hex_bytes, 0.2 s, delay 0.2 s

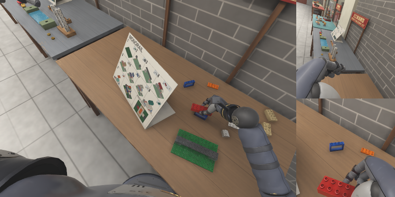R 259 577 340, -40 90 16, 37 -1 93, 15, tips 16 26 124, 15 66 125, 6 45 63, -10 43 56, -22 42 51. L -278 121 370, 54 56 63, 72 8 -69, 96, tips 15 12 123, 21 -106 124, 4 -106 125, -13 -107 122, -28 -104 102. Base. Head 13 55. Camera 680, 0 82 57, 100 0 0

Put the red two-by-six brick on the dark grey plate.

7BF5CD8267D1835828FFF800800800800800800800800800800800800800800800800800800800800800000800800800800800800800800800800800800800800800800800800800800
